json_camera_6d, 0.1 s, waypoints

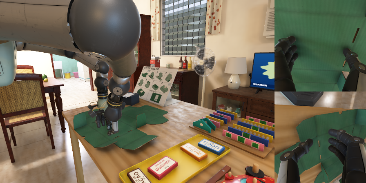R -132 158 687, -30 77 57, -60 -61 52, 36, tips 0 -26 145, 23 27 146, 0 27 146, -23 27 146. L -182 176 917, 5 97 25, -66 -16 73, 113, tips 0 66 145, 23 -64 146, 0 -64 147, -23 -64 147. Base. Camera 411, -4 -97 -25
{"right": {"position": [-0.132, 0.158, 0.687], "rotation": [-0.745, 0.186, -0.640, -0.598, -0.612, 0.518], "gripper": 0.036, "thumb": [0.000, -0.026, 0.145], "index": [0.023, 0.027, 0.146], "middle": [0.000, 0.027, 0.146], "ring": [-0.023, 0.027, 0.146]}, "left": {"position": [-0.182, 0.176, 0.917], "rotation": [-0.747, 0.203, -0.633, -0.663, -0.157, 0.732], "gripper": 0.113, "thumb": [0.000, 0.066, 0.145], "index": [0.023, -0.064, 0.146], "middle": [0.000, -0.064, 0.147], "ring": [-0.023, -0.064, 0.147]}, "base": [0.000, 0.000, 0.000]}

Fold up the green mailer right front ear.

{"right": {"position": [-0.126, 0.152, 0.680], "rotation": [-0.743, 0.186, -0.643, -0.597, -0.619, 0.511], "gripper": 0.038, "thumb": [0.000, -0.028, 0.146], "index": [0.023, 0.028, 0.147], "middle": [0.000, 0.028, 0.146], "ring": [-0.023, 0.028, 0.146]}, "left": {"position": [-0.187, 0.191, 0.921], "rotation": [-0.744, 0.201, -0.638, -0.667, -0.164, 0.726], "gripper": 0.098, "thumb": [0.000, 0.052, 0.148], "index": [0.023, -0.050, 0.149], "middle": [0.000, -0.062, 0.148], "ring": [-0.023, -0.064, 0.147]}, "base": [0.000, 0.000, 0.000]}
